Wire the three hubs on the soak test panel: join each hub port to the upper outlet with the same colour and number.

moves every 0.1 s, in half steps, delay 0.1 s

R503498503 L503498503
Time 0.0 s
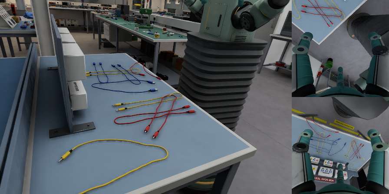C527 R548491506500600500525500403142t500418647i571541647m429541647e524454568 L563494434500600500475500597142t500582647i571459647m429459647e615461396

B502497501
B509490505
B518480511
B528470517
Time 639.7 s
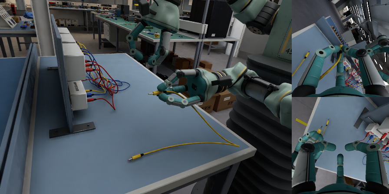C527 R502535370474596490456498590026t500479632i518511633m482510633e535464443 L513549355407508465493400497003t500511647i509495647m493495646e585535309

L501498503 B496443500
Lt501486492m507508495 B496439500
B496436501
B496433500
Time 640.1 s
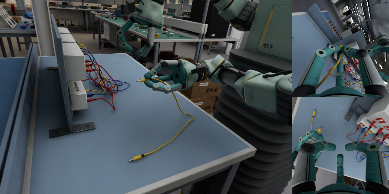C527 R493536390474596490456498590026t500479632i518511633m482510633e527464464 L504549375407508464493400497003t500511647i509495647m493495646e577535330

B496430500
B496428500
B496428501
B495428500
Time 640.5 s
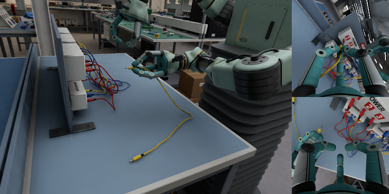C527 R483535416474596489456498590026t500479632i518511633m482510633e516464490 L494549401407508464492400497003t500511647i509495647m493495646e567535355

B495428500
R505496498 B496429500
B496431500
B496434500
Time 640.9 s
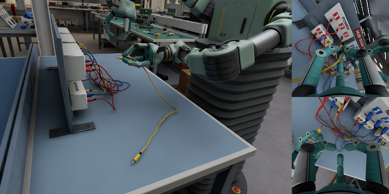C527 R472535444474596489456498590026t500479632i518511633m482510633e506464517 L483549428407508464493400497003t500511647i509495647m493495646e556535382

B496437500
B497440501
B497444500
B497449500
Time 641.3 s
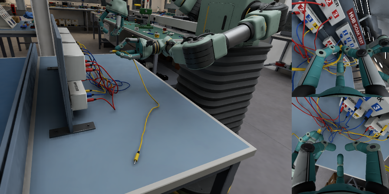C527 R463536468474596489456498590026t500479632i518511633m482510633e496464540 L474549452407508464492400497003t500511647i509495647m493495646e547535406

Lt500488494i486508492m512508492 B497455500
B497461501
B498467500
B498473500
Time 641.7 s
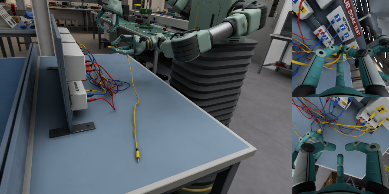C527 R456536485474596489456498590026t500479632i518511633m482510633e489464558 L467549470407508464492400497003t500511647i508495647m494495646e540535424

B499479500
B499486500
B500493500
hold
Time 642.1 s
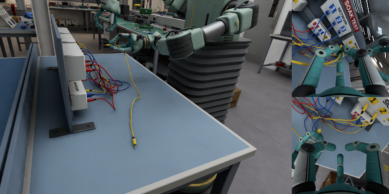C527 R452535493474596489456498590026t500479632i518511633m482510633e486464566 L463549478407508464492400497003t500511647i508494647m494495646e537535432

hold
hold
hold
hold
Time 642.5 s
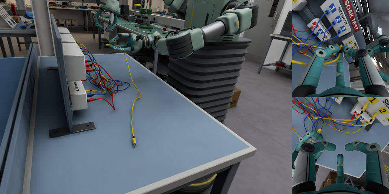C527 R453535493474596489456498590026t500479632i518511633m482510633e485464566 L463549477407508464493400497003t500511647i508494647m494495646e537535432

hold
hold
hold
hold
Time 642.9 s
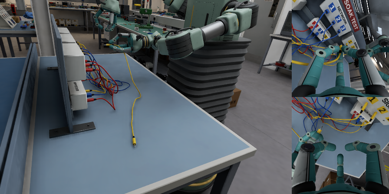C527 R452536494474596489456498590026t500479632i518511633m482510633e485464567 L463549478407508464492400497003t500511647i508494647m494495646e536535433

R505498519503496497500
R504500545505492493500 L504500500
R505504585510486487500 L507512499499494502500
R506506613512480481500 L510532498498490504500
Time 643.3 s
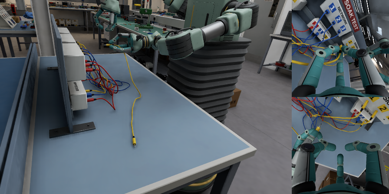C527 R452536496476597490454497589026t500479632i518511633m482510633e485464569 L463549478407508464493400497003t500511647i508494647m494495646e536535433

R507508631514476478500 L507564490498482504500
R508510634513476475500 L495592481498478506500
R507508621512478477500 L470608469498482504500e501540538
R505506600511480481500 L444604463e488506534
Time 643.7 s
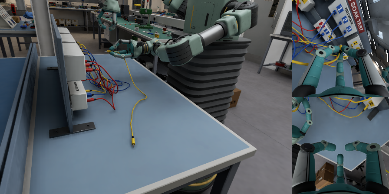C527 R453538518489599495442498582026t500479632i518511633m482510633e486465585 L464559476410506456495400497003t500511647i508495647m494495646e538544437

R504504571508486486500 L427588458
R504502545506490492500 L422570460i485509491m512509492
R506498522 L427550462t500486493i484510489m514510490
R505496509 L434532467t500485492i482511488m516511489
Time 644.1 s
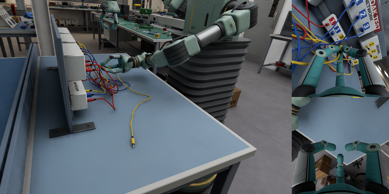C527 R454539533499600499434500576026t500479632i518511633m482510633e487467594 L452576469412504452496400498003t500511647i508494647m494495646e536544443

L446516474t500484491m516511488
L457510479t500484492
L471504486t500488495i487508492m511508493
L483502488
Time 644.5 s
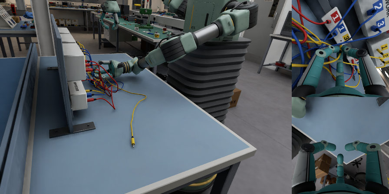C527 R454539534500600500434500575026t500479632i518511633m482510633e488466595 L441581465412504452496400498003t500511647i508495647m494495646e533542448

L493500495t500488494
Li486509492
hold
hold
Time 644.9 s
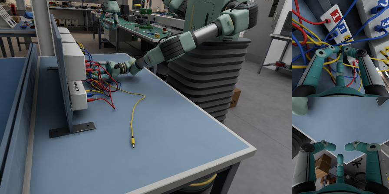C527 R454539534500600500434500575026t500479632i518511633m482510633e488466595 L439582463412505452496400498003t500511647i508494647m494495646e533542449

hold
hold
hold
R503498497 L503496497
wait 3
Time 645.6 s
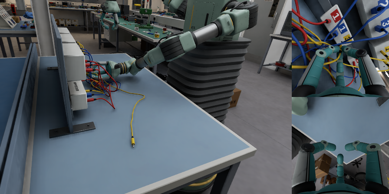C527 R454539534500600500434500575026t500479632i518511633m482510633e488466595 L439582463412505452496400497003t500511647i508494647m494495646e533542449

L496498494
R504496500 L486496492
L479496489e489490521
L479496489
L483498488
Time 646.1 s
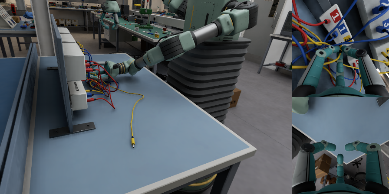C527 R454539534500600500434500575026t500479632i518511633m482510633e488466595 L436582462412505452496400497003t500511647i508494647m494494646e532541450

L487498490
L488496493
L490496493500498500500
L492496492
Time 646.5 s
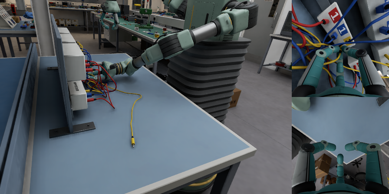C527 R454539534500600500434500575026t500479632i518511633m482510633e488466595 L433582461412505452496400497003t500511647i508494647m494495646e531540452

L494496493t500487493i485510490m513510491
L495496491500498500500t500485492i483511488m515511489
Lt500484491i481512487m517512488
L499496493
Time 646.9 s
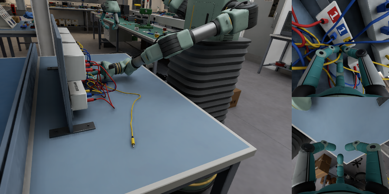C527 R454539534499600500434500575026t500479632i518511633m482510633e488466595 L432582460413505451496400497003t500511647i508494647m494495646e531540454

hold
hold
L495496491
L493496491
L487494486
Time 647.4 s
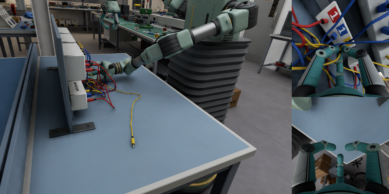C527 R454539534500600500434500575026t500479632i518511633m482510633e488467595 L432582460413505451495400497003t500511647i508494647m494495646e531540454

L485494485
L482494481
L480494481
L481494479
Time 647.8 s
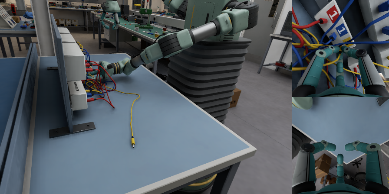C527 R455539534499600500434500575026t500479632i518511633m482510633e488467595 L431582460413505451495400497003t500510647i508494647m494494646e531540455

hold
L487494484
hold
hold
L494496489
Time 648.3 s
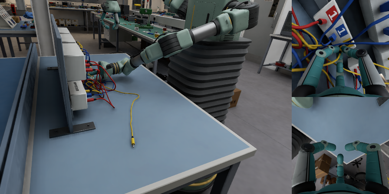C527 R455539534499600500434500575026t500479632i518511633m482510633e487467594 L430582459413505451495400497002t500510647i508494647m495494646e530540456

L501496494
L504496495
L507496499
L507496499
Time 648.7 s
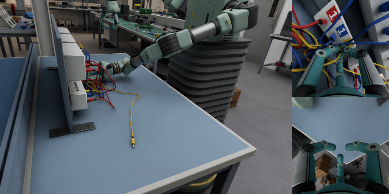C527 R454539534500600500434500575026t500479632i518511633m482510633e487467594 L430582459413505451495400497003t500511647i508494647m494495646e530540455

R504496500500500500500
hold
Lt500486493i484510490m514510491
Lt500488494i487509491m511509492
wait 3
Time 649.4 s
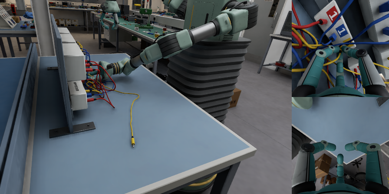C527 R454539534500600500434500575026t500479632i518511633m482510633e488466595 L430582459413505451495400497003t500511647i508494647m494495646e531540455

Lt500488494i487509492
Lt500493496i492506494m506505495
Lt500503498i502500498m496500499
Lt500509499i509496499m489496500
Lt500509500i510495500m488495501
Li511495501
Li510495502m496498501
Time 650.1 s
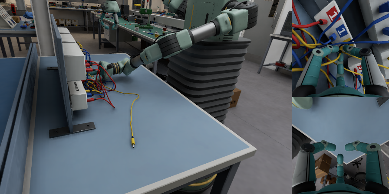C527 R454539534500600500434500575026t500479632i518511633m482510633e488466595 L430582459413505451496400498017t500519646i512493645m486492646e531540454

Li509495502m499499500
hold
L507498499i507496503
L513498501i507496503
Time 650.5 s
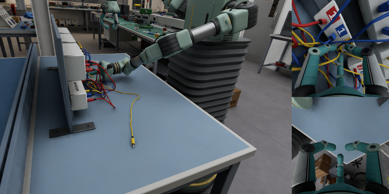C527 R454539534500600500434500575026t500479632i518511633m482510633e488467595 L430582460413505451496400498025t500521647i518490645m482490646e531540455

L520498504
L527496507
L545488517i504497502e505498478
L563476525e510496463
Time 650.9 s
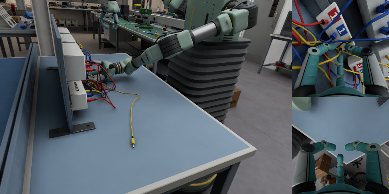C527 R454539534500600500434500575026t500479632i518511633m482510633e488467595 L433582461413505451495400498028t500521647i521488647m482489646e531541453

L579446530500504500500i501498501e513484438
L586416524500508500500i499499500e516474422
L589402495500510500500i496502499e525462402
L592410463501510498500i496503498e537458389
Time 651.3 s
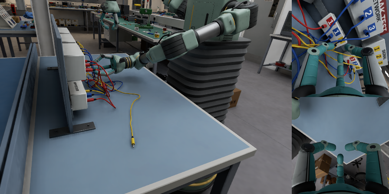C527 R454539534500600500434500575026t500479632i518511633m482510633e488466595 L446572465412506454495400497030t500521647i522486648m482489646e534539443

L592428428501510498500e550454380
L589440410501510498500i498502499e562450376
L587446398500508500500e572446379
L588448396501508498500e582442385
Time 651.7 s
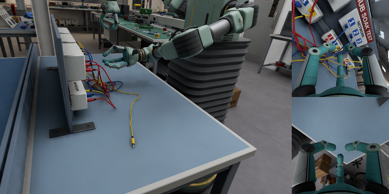C527 R454539534500600500434500575026t500479632i518511633m482510633e488467595 L462561454409508459493400497027t500521647i519489647m482489646e542531422

L587450398501508498500e587432394
L587450398501510498500e598424399
L587452398501510498500e608420407
L587452400501508498500e620424412
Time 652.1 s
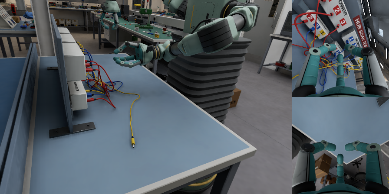C527 R454539534500600500434500575026t500479632i518511633m482510633e488467595 L477552436407509464492400497026t500521647i518490646m482489646e557520402

L581454404501508498500
L574458414501508498500e630454441
L556468435e608472457
L538476458500504500500e572484474
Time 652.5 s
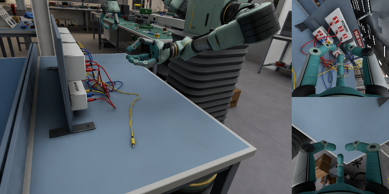C527 R454539533500600500434500575026t500479632i518511633m482510633e488467595 L491545420405510469490401497026t500521647i518490646m482489646e580508388

L519488480
hold
hold
hold
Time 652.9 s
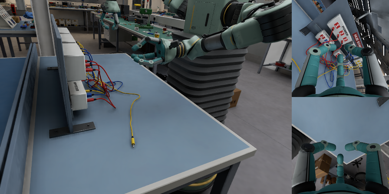C527 R454539533500600500434500575026t500479632i518511633m482510633e488467595 L494543416405510471490401497026t500521647i518490646m482489646e590505384

L501496503
hold
B501505500
B502513500
B504523500
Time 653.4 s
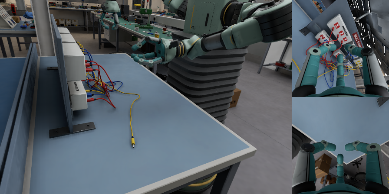C527 R454539533500600500434500575026t500479632i518511633m482510633e488467594 L494542416405510470490401497026t500521647i518490646m482489646e590505384

B506532500
B507541500
B508549500
B509556500
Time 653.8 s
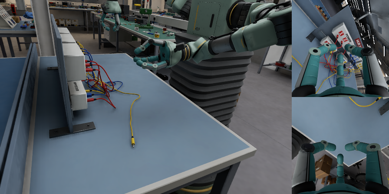C527 R458539519500600500434500575026t500479632i518511633m482510633e491466582 L498543402405510470490401497026t500521647i518490646m482489646e593505372

B511561500
B512565500
B512568500
B512570501
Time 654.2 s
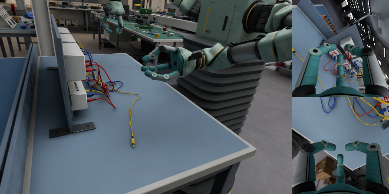C527 R465539495500600500434500575026t500479632i518511633m482510633e497467560 L505543378405510470490401497026t500521647i518490646m482489646e599505349

B512571501
B512569500
B512567500
B511563500
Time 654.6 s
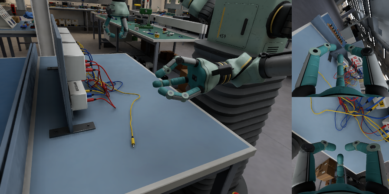C527 R473539467500600500434500575026t500479632i518511633m482510633e505467532 L513543349405510470490401497026t500521647i518490646m482489646e607505322

B510558500
B509551500
B508543500
B506535500
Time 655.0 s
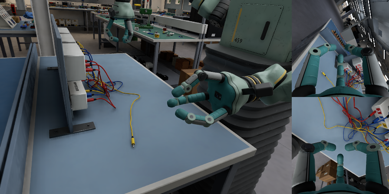C527 R479539444500600500434499575026t500479632i518511633m482510633e511467509 L519543327405510470490401497026t500521647i518490646m482489646e614505298

B504526500
B503517501
B501508500
hold
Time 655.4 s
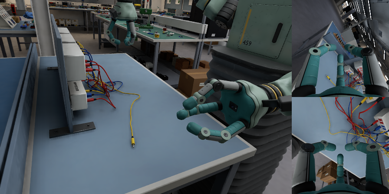C527 R481539435500600500434500575026t500479632i518511633m482510633e514467498 L522543317405510470490401497026t500521647i518490646m482489646e617505287

hold
hold
hold
hold
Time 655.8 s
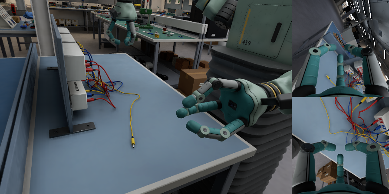C527 R481539436500600500434500575026t500479632i518511633m482510633e515467497 L521543319405510470490401497026t500521647i518490646m482489646e617505287

hold
hold
hold
hold
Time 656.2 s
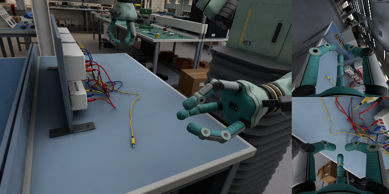C527 R481539435500600500434500575026t500479632i518511633m482510633e515467497 L521543318405510470490401497026t500521647i518490646m482489646e617505287

R512504483500494500500t500504501i496497500m504498500 L502496501
R524512460498484499500 L503496499
R543522425498472499500t500504500i496497500m504498500 L503496497
R555528404496464500500t500504500i495497500m505498500 L503498497
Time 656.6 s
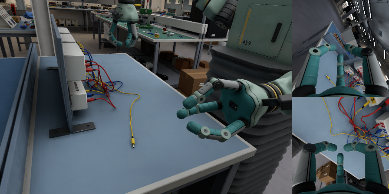C527 R483540432500600500430500571019t500483633i515508633m485509633e514467495 L521543318405510470490401497026t500521647i518490646m482489646e617505287

R565534389496458500500t500504500i495498500m504498500
R567536385496458500500t500504500i495498500m504497500
R568536383495456502500t500504500i496498500m504497500
R567534385495456502500t500501499i498499499m502499499
